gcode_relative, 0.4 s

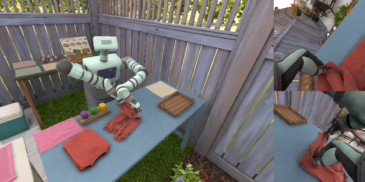R 451 -35 117, -11 29 -95, 96 27 -3, 0, tips 12 31 105, 18 41 105, 7 43 106. L 604 18 116, -10 30 -95, -90 -44 -5, 0, tips 14 -30 105, 18 -43 106, 6 -43 106. Base. Camera 1210 -457 775, -68 51 -53, 58 81 4

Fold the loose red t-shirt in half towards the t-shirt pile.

T1 G91 G1 X-0.1 Y-1.5 Z0.1
T2 G91 G1 X0.0 Y-1.5 Z0.1 A0.0 B0.0 C0.0 S0.4
M100 (base) 32.2 -94.1 0.0
